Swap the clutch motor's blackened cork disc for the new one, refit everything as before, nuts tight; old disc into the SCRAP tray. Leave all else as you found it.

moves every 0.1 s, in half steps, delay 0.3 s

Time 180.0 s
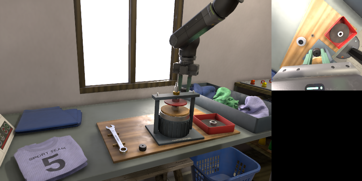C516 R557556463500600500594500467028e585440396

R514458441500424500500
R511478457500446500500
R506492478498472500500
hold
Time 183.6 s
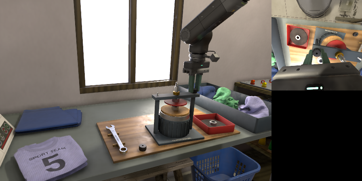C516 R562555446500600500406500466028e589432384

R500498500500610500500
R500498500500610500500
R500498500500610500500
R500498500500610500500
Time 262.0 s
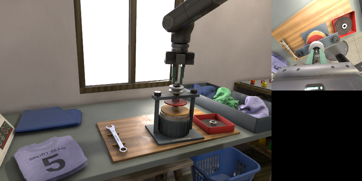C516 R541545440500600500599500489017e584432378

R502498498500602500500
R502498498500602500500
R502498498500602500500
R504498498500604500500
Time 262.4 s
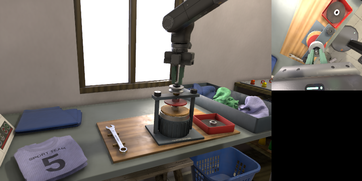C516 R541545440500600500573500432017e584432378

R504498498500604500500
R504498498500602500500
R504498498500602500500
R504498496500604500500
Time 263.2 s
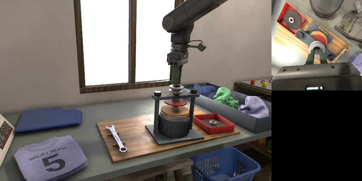C516 R541545440500600501432501426017e584432378

R502498496500604500500
R502498496500602500500
R502498496500602502500
R502498496500604502500
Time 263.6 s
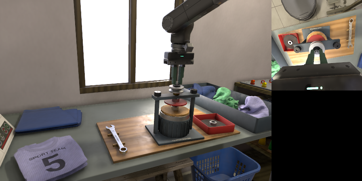C516 R541545440500600501400500495017e584432378

R502498496500604502500
R500498496500602500500
R500498496500602500500
R500498496500604500500
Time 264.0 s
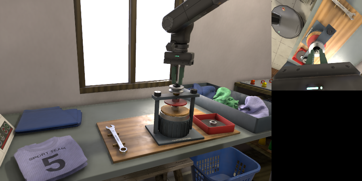C516 R541545440501600500426500567017e584432378

R500498496500604500500
R500498498500600500500
R500498498500588500500
R500498498502572500500
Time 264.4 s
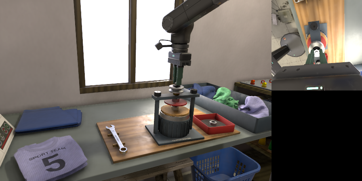C516 R541545440501600500495500600017e584432378

R500498498502542500500
hold
hold
R500498498500500500514
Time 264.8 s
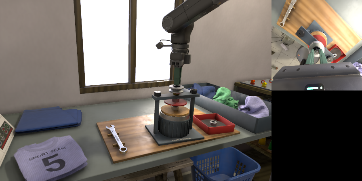C516 R541545440500600499551500586017e584432378

R500498498500496500500
R500498498502484500500
R500498498502466500500
R500498498500436500500
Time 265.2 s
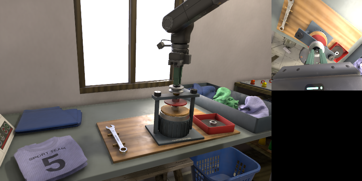C516 R541545440500600499552500585017e583432379

R502498498500410500500
R502500500500400500500
R502498498500398500500
R502498498500398500500
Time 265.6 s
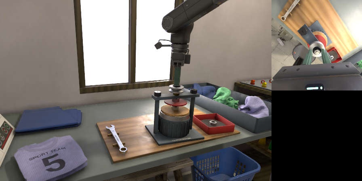C516 R541545440500600500510500599031e583432378

R502498498500398500500
R502500500500398500500
R502500500498398500500
R502498498498398500500
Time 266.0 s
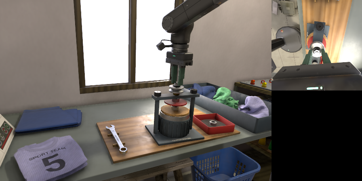C516 R541545440500600500438500578031e584432378

R502498498500406500469
R502498498500440500500
R502498498500478500500
R502498498500498500500
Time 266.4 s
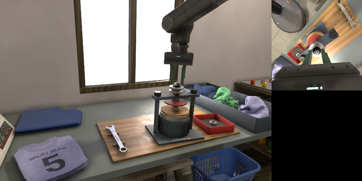C516 R541545440501600500401500515031e583432378

R502498498500510500500
R502498498500534502500
R502498498500560500500
R502498498500584500500
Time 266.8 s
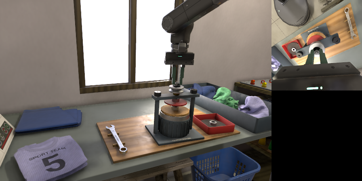C516 R541545440501600500400501507017e583432378

R502498498502598500500
R502498498500590500500
R502498498500574500500
R502498498500544500500
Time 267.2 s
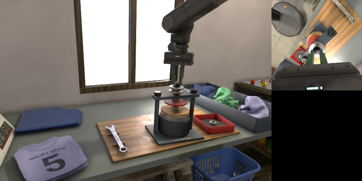C516 R541545440501600500420500560017e583432378

R502498498500518500500
hold
hold
R502498498500504500513
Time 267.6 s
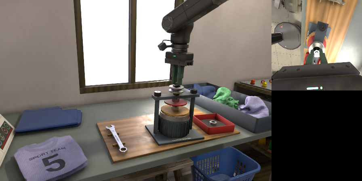C516 R541545440500600500443500582017e583432378

hold
hold
hold
hold
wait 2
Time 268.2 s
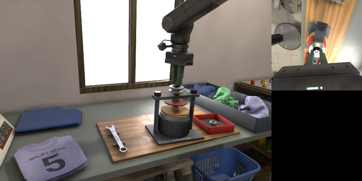C516 R541545440500600500444501583030e583432378

hold
R502476498
R504450494500500500540
R517434481500500500540
R531432464500498500540
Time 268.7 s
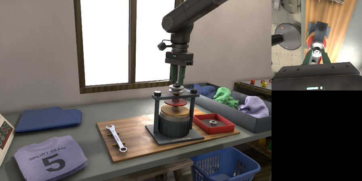C516 R541545440501600499445501584030e584431378

R544438449500498500540
R550448442500498500540
R544464449500498500540
R533478462500498500500
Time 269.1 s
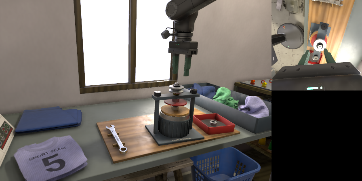C516 R546531434500600500444501583070e594425368

R518490479
R507496492
hold
hold
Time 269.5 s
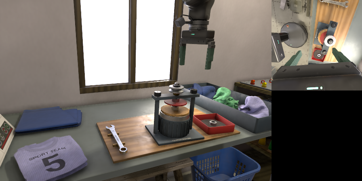C516 R554524425500600500443500582110e603420360

hold
hold
hold
hold
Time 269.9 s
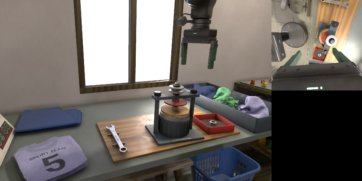C516 R554524424500600500443500582110e603421360

hold
hold
hold
hold
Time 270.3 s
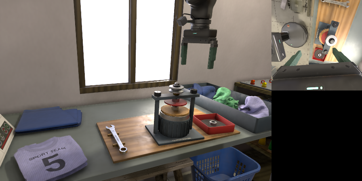C516 R554524424500600500443500582110e602421360

hold
hold
hold
hold
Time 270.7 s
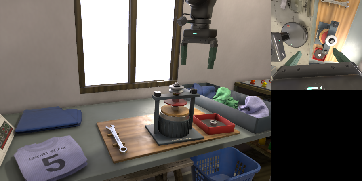C516 R554524424500600500443500582110e602421360

done
